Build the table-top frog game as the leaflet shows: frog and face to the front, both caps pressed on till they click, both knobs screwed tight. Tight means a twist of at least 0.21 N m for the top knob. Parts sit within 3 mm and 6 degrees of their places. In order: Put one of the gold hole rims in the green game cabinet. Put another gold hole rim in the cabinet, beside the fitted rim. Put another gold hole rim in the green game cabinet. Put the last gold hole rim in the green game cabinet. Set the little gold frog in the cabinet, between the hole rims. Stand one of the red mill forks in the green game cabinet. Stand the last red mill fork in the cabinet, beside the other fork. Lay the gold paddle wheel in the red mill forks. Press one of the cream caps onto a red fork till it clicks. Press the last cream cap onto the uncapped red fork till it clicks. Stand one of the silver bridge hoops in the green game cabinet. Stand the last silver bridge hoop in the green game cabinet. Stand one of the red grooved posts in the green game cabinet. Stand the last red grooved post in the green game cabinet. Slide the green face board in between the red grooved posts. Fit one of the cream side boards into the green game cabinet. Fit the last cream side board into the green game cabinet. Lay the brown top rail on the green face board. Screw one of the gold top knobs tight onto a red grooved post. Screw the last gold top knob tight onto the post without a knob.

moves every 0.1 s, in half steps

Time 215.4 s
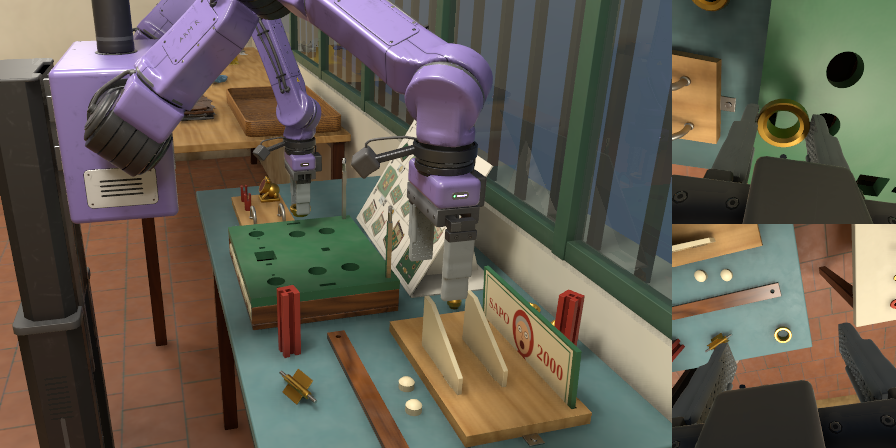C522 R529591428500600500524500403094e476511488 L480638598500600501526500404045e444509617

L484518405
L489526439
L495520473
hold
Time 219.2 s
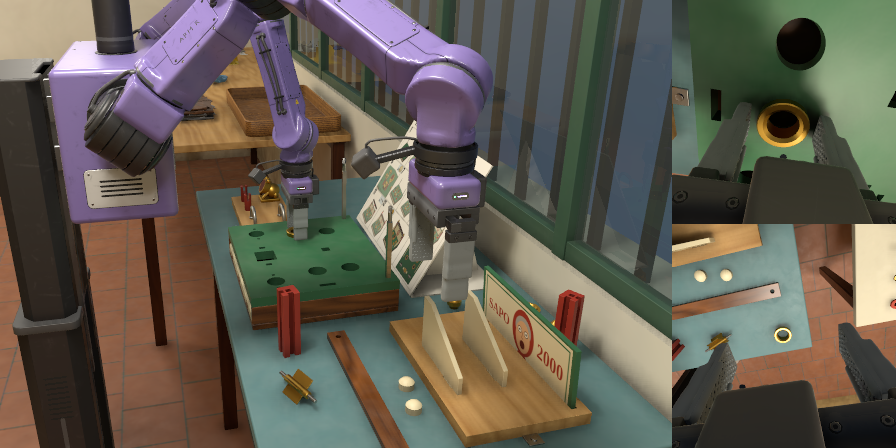C522 R529591428500600500524500403094e476511488 L480646588500600500526500403058e450514605

L482468539500510500500
L471474574500518500505
L470484602500526500500
L478492612500530500500
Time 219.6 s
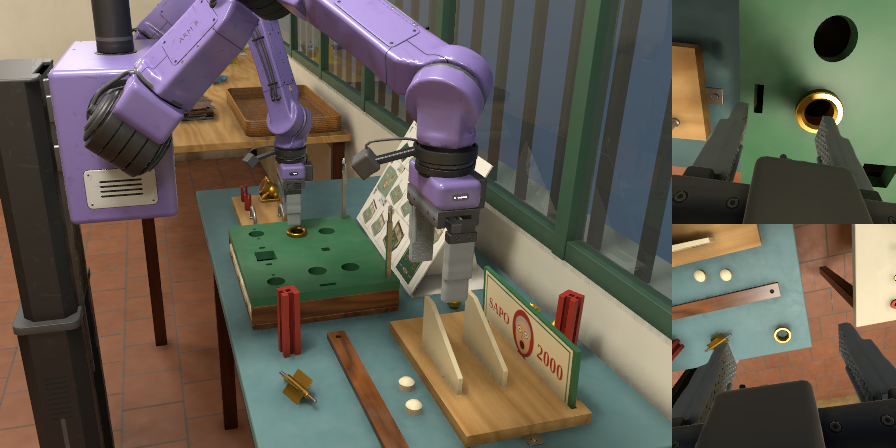C522 R529592427500600500524500403094e476511488 L476641598500600500517500401063e445509614

L494498605502532500500
L513500592502530500504
L531504581502528500500
L550508577502528500500e496536581
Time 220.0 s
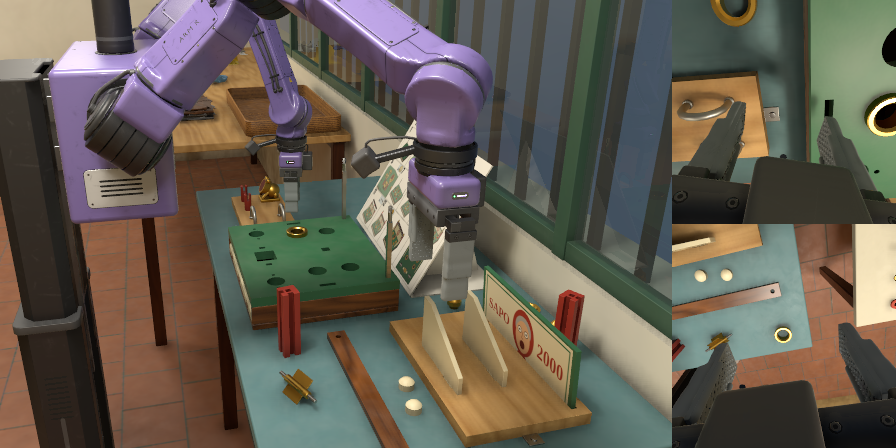C522 R529591428500600500524500403094e476511488 L477641616500600500498500400067e441511629

L569518573502530500500
L583530567502530500500
L585548553500526500500
L576558537500520500500
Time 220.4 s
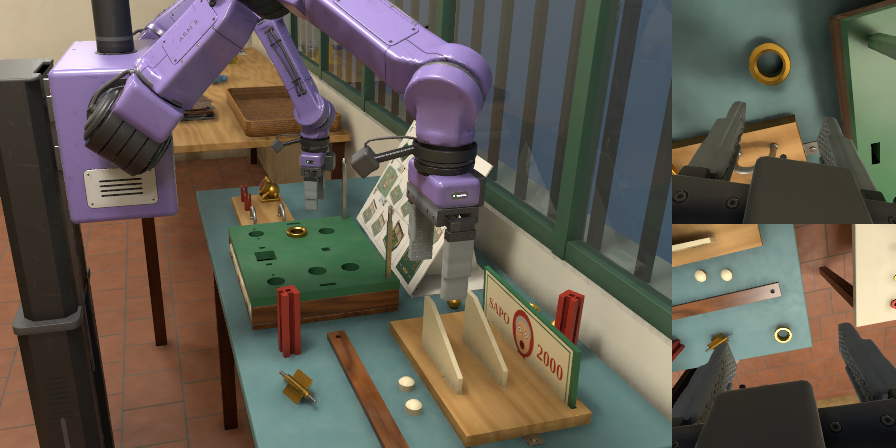C522 R529591428500600500524500403094e476511488 L490646628500600500479500402067e444522642

L551556520500512498500
L527544507
L510526502
L502510498
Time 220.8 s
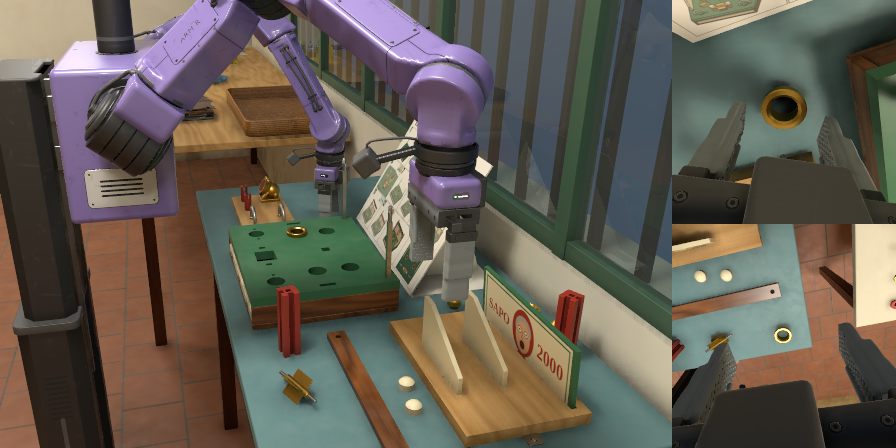C522 R529591428500600500524500403094e476511488 L497654631500600500474500403067e450531643

hold
L500500498500500500500
hold
L500500500
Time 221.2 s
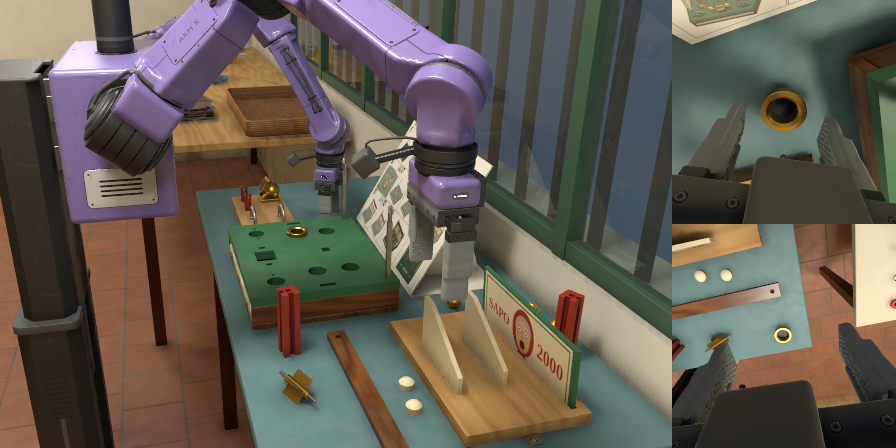C522 R529591428500600500524500403094e476511488 L497655631500600500474500403067e450531643

L498502500
L498512500
L500524500
L502534500
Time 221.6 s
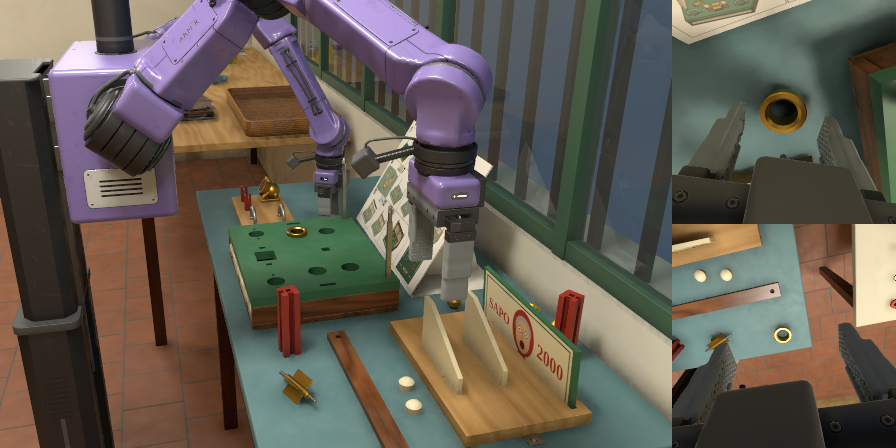C522 R529591428500600500524500403094e476511488 L497657630500600500474500403067e451532642

L502532500
L500522500
hold
hold
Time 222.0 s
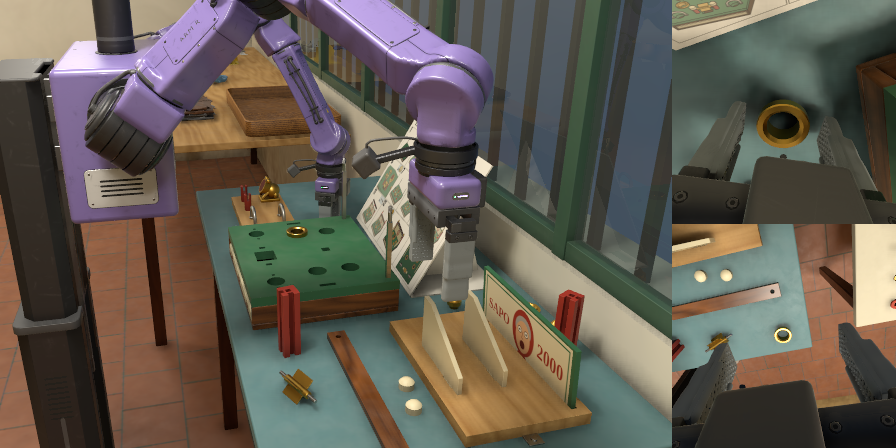C522 R529591428500600500524500403094e476511488 L497661631500600500474500403067e453535642

L500498500500500500460
L500500500500500500460
L500500500500500500460
L500500500500500500460
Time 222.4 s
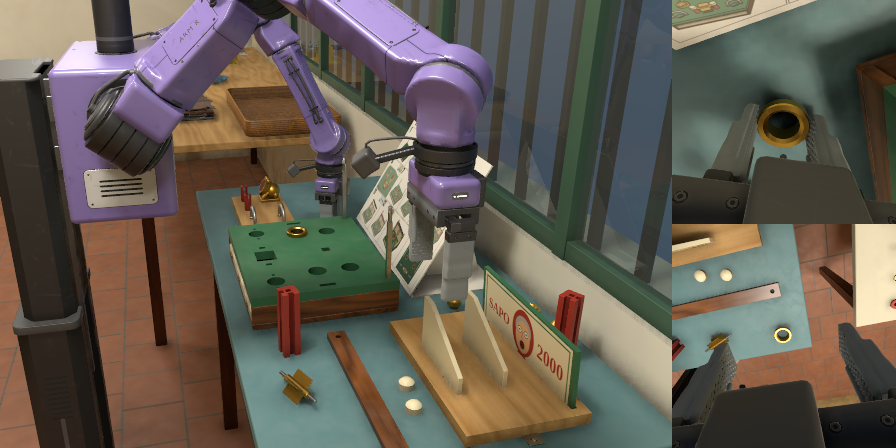C522 R529591428500600500524500403094e476511488 L497661631500600500474500403045e453535642

L500500500500500500490
L500500500500500500490
L500500500500500500490
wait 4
L500486500
L496468497
L480440488e469450502
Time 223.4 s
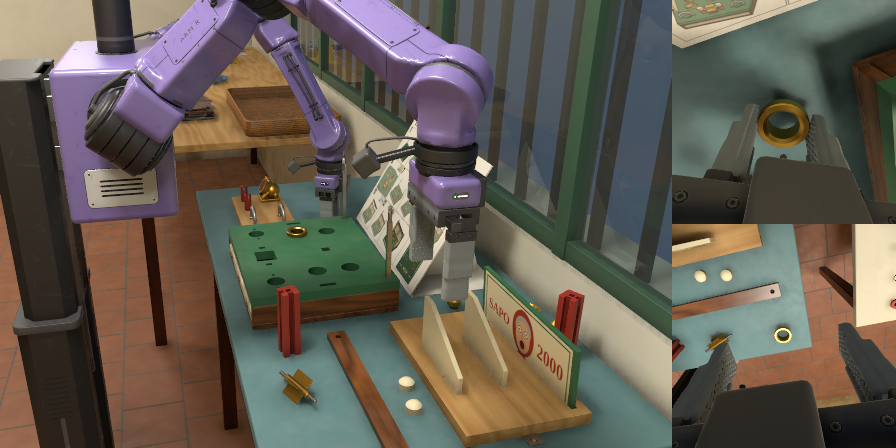C522 R529591428500600500524500403094e476511488 L497658630500600500474500403045e452533642

L461422472e458432496
L444414454
L437418439
L442426423
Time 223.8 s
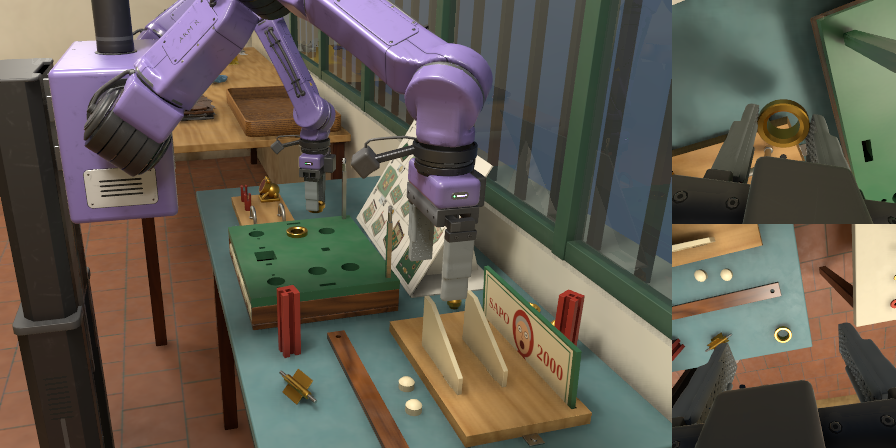C522 R529591428500600500524500403094e476511488 L487643622501600500474500403045e444520639

L456430412
L480432404
L507436402
L535456403e514492458
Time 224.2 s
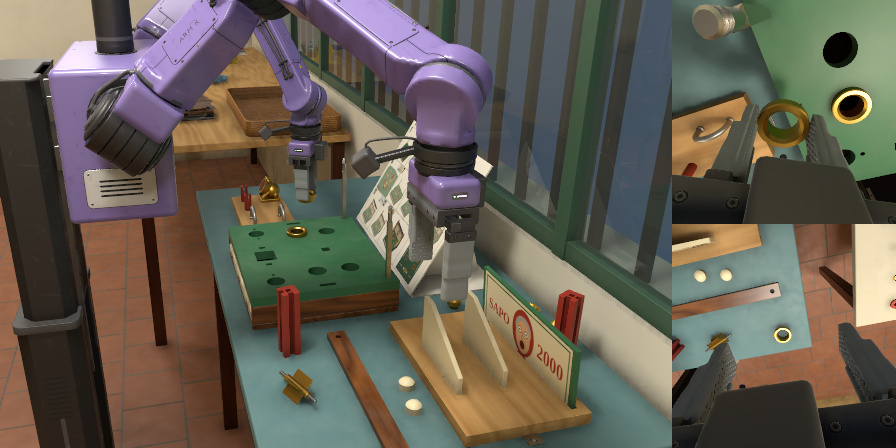C522 R529591428500600500524500403094e476511488 L485631605500600501474501403045e439509630

L557484407e539516457
L559528426
L551562449
L532570474
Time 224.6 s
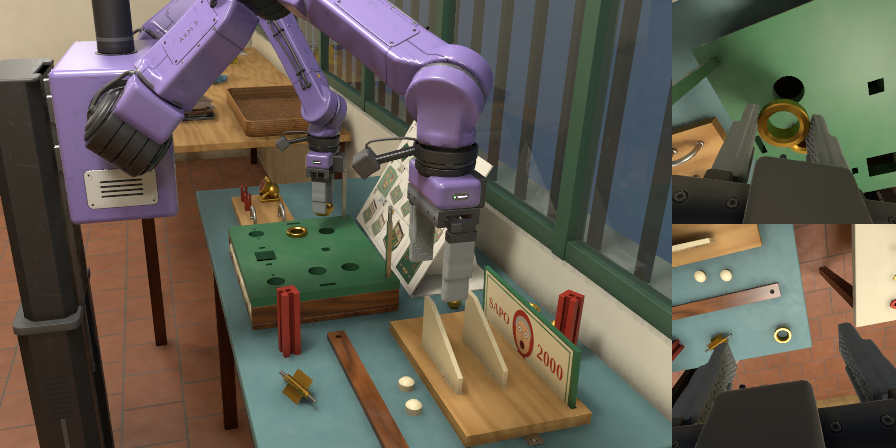C522 R529592427500600500524500403094e476511488 L494636593499600500474500403045e448515621

L514556489
L503532496
hold
hold
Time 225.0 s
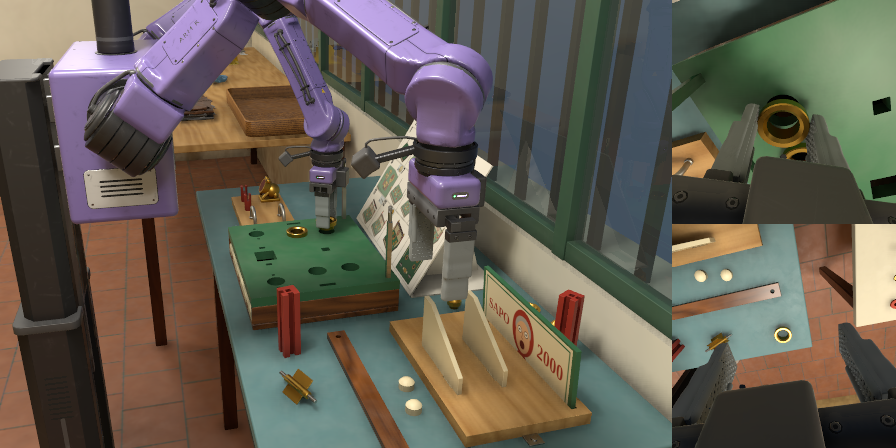C522 R529591428500600500524500403094e476511488 L495642592500600500474500403045e453519618

hold
hold
L500502502
L500504502
L500508502
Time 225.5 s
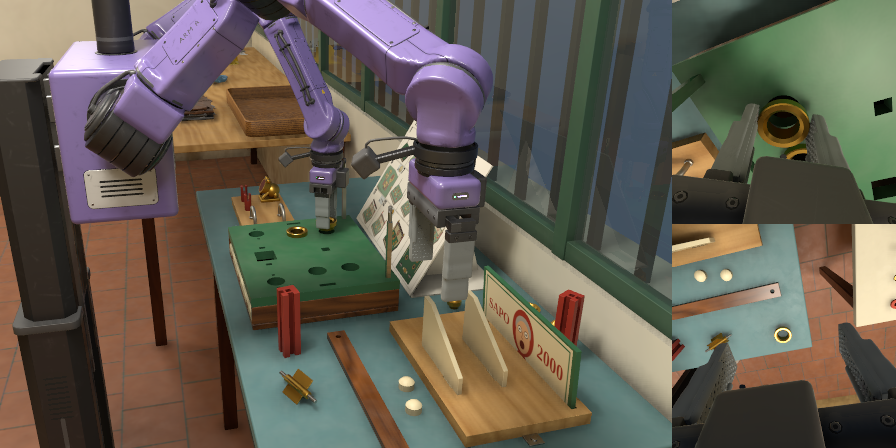C522 R529591428500600500524500403094e476511488 L495642592500600500474500403045e453520618

L502510500
L500510500
L500510500
L500510500
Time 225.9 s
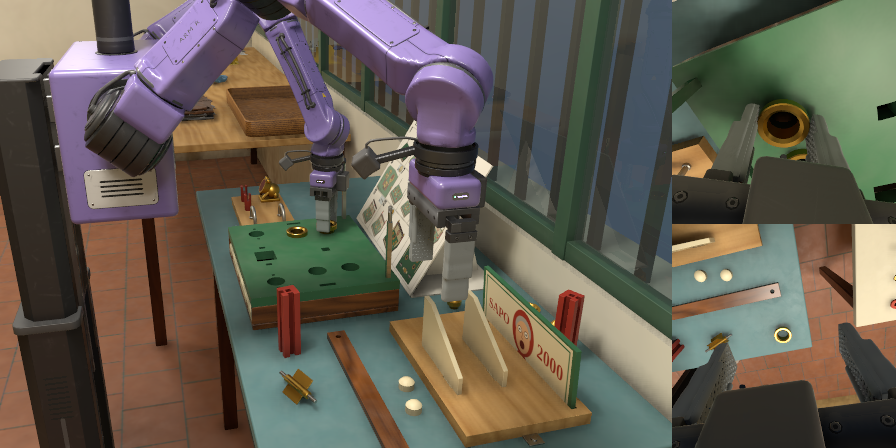C522 R529591428500600500524500403094e476511488 L496644592500600500474500403045e454521618

L500510500
L500510500
L500510502
L500508502
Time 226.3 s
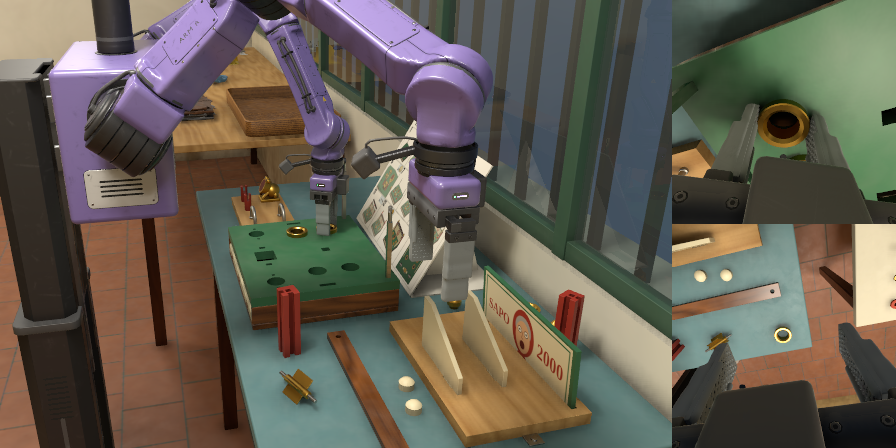C522 R529591428500600500524500403094e476511488 L496646592500600500474500403045e455522617

hold
hold
R506506513 L500502500500500500514
R512512531500498500497 L500502500500500500513
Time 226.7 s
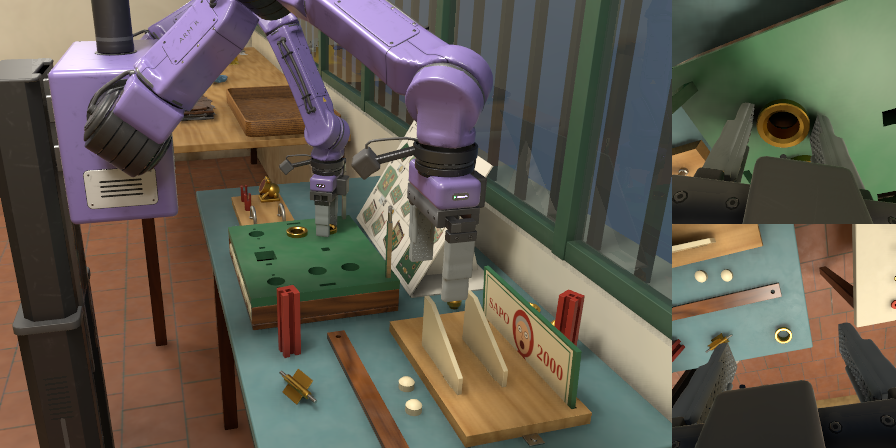C522 R530592429500600500524500403093e476511488 L496647592500600500474500403059e456522617

R523522561500494500500
R532532586500492500496 L500496500
R539538603500492500500 L498482502
R542542608500492500496e509520559 L497462504
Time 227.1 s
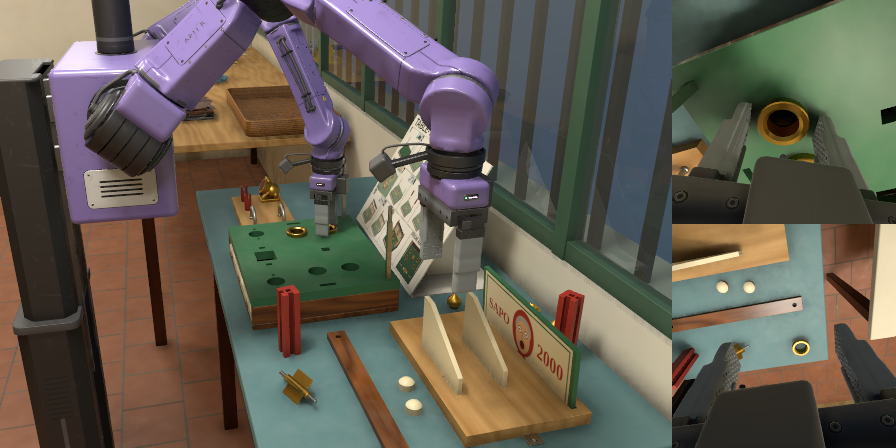C522 R536598444500600500528500404083e477512495 L495645592500600500474500403058e455522617

R542542610500490500500e509524557 L496432511
R542542610500490500496e508526554 L491408523500498500503
R541542612502490500500e507526548 L481400547500494500500
R539542612502490498496e507528546 L470410572500490500500
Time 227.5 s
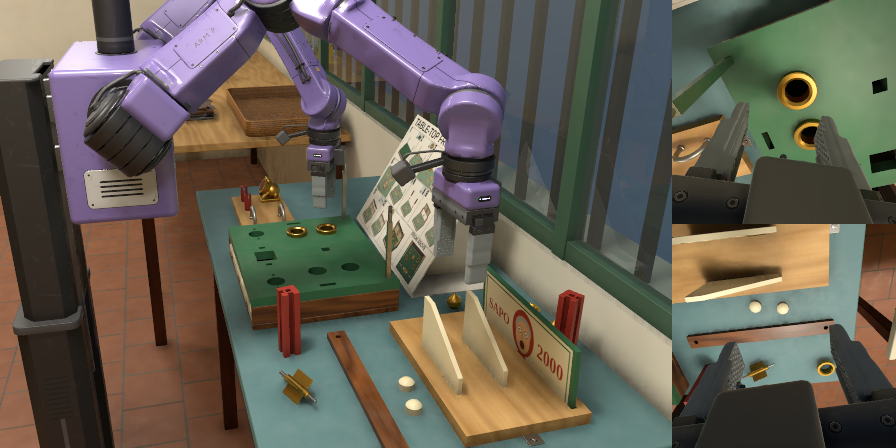C522 R543606464499600500534500406075e478517505 L493629597501600500476500403061e446513623

R541544612502490498500e508524534 L461434596500486500500
R542544610500490498496e508520520 L457456608500486502505e421476570
R544542610500490500500e511516508 L456478610500486502500e430488566
R544542610500490500497e513524509 L457490604502486502500e440496558
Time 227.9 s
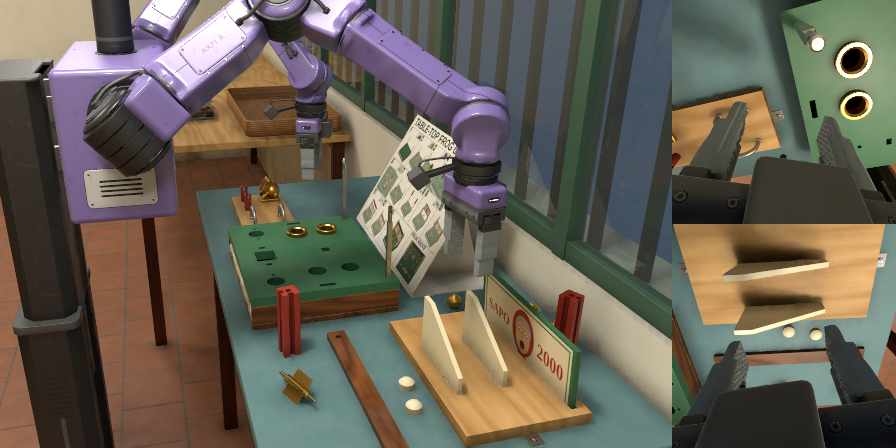C522 R551614484499600500540500408068e480521510 L486622616501600499485499401066e431507636

R544542610500492500500e517528507 L461500594502486502500
R542544610500492498500 L462504590502486500504
R542544610502490498500 L461508598502486500500
R542544610502490498500e526552513 L456508610502486500500
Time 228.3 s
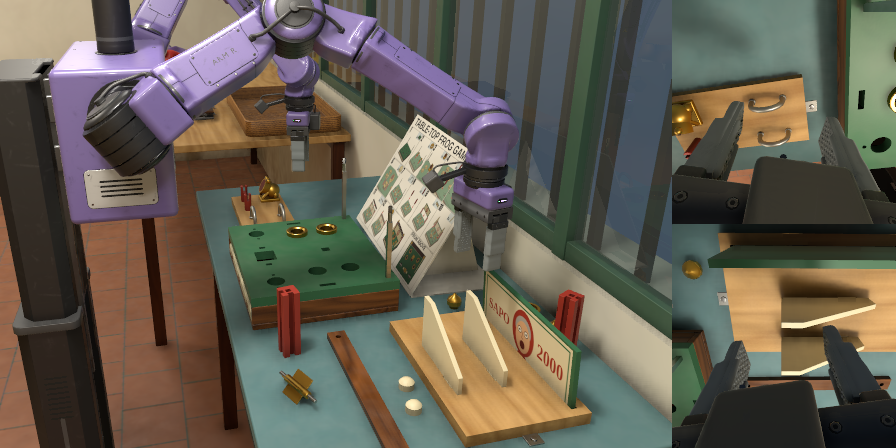C522 R559622504500600500545500411068e484528512 L479622633501600500493500400070e422507644

R542542608500490500500e527558509 L453508615500486502500
R539538601500492498500e526562511 L454508611500486502500
R531530579500494498500e520556512 L462508590502488500500
R522522555500496498500e512544511 L473506566502490500500
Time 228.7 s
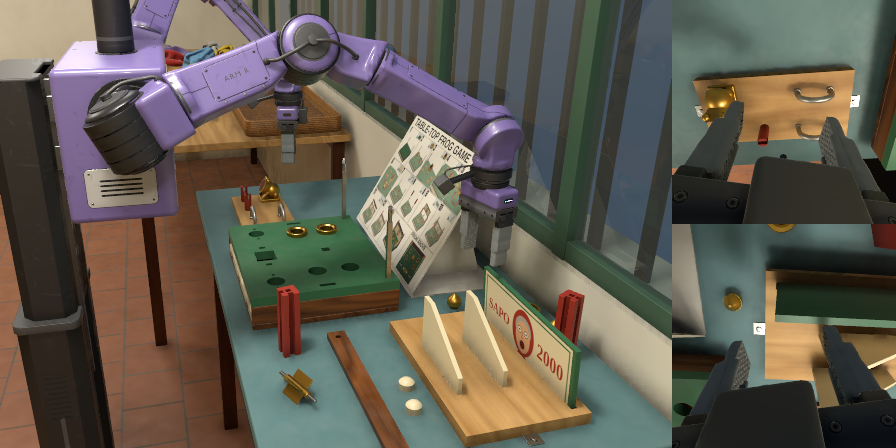C522 R565628521500600500549500413068e488539514 L472624652501600499502499400070e412510652

R511510527 L485502534
R504504509
hold
R500500498502498500500
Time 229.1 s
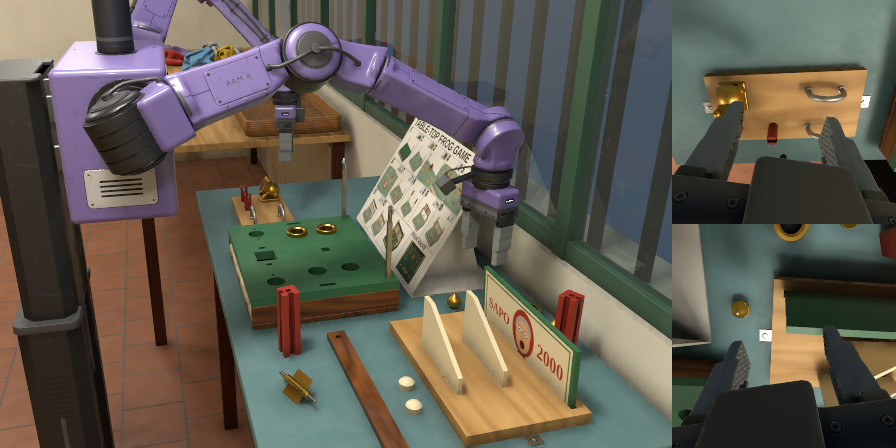C522 R566629524500600500549500413068e489542515 L470624655500600500503500400070e410510653

hold
hold
R500500500 L500500500 B501500500
B510500500
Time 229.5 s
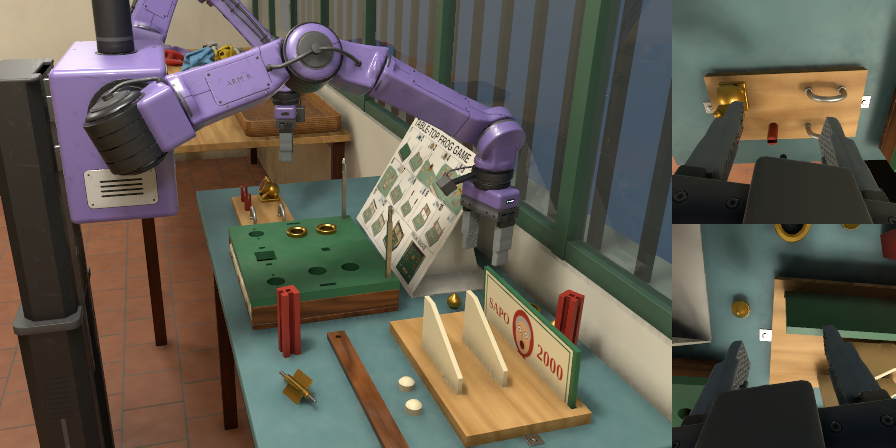C522 R566629524500600500550500414068e489542515 L470624655500600500503500400070e410510653

B525500500
B540500500
B548500500
B548500500
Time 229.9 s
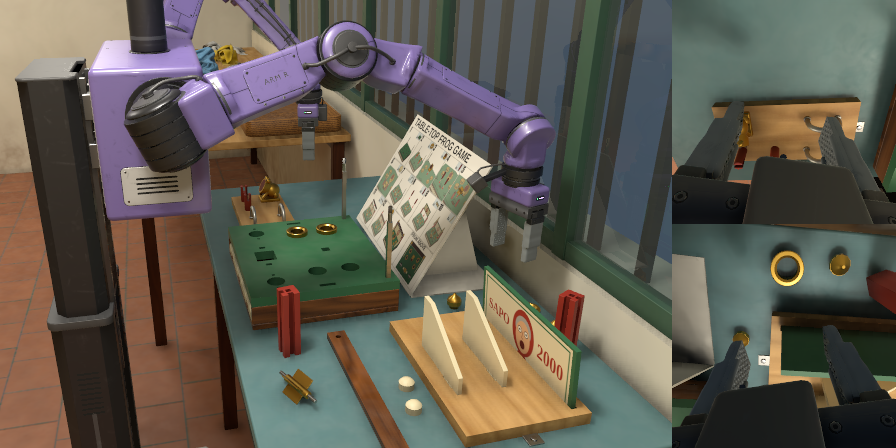C522 R583630527500600500550500413068e503542518 L487624659500600500503500400070e424510656

B539500500
B524500500
hold
hold
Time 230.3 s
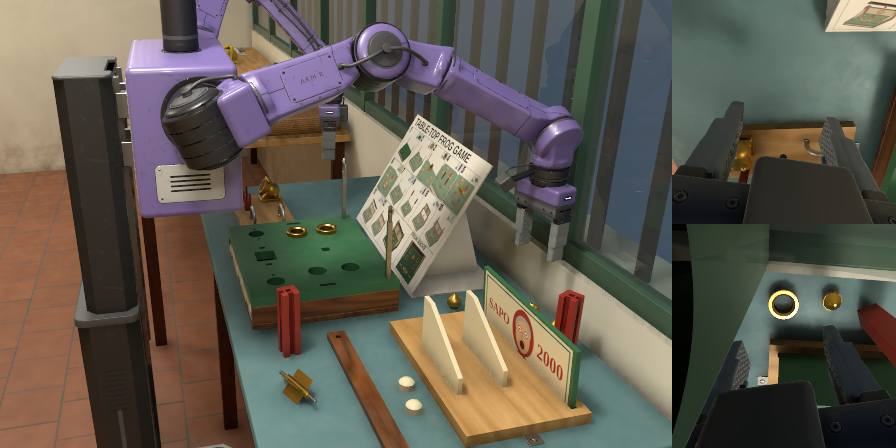C522 R591630530499600500550500413068e514542521 L495624661500600500503500400070e435510659

hold
hold
hold
R502520500
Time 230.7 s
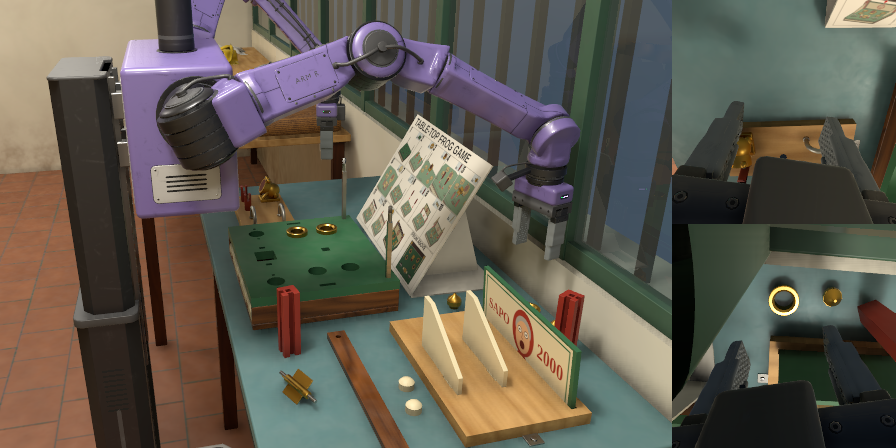C522 R591630529500600500550500413068e513542521 L495624661500600500503500400070e434510659

R496534499
R492558498
R496576499
R500592498
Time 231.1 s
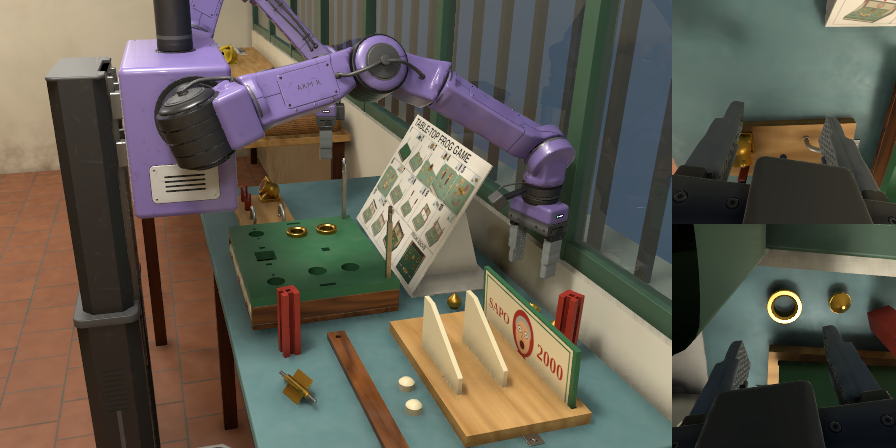C522 R589640529500600500550500413068e515547521 L494624660500600500503500400070e434510659

R502592500
R502576500
R502556500
R502532498
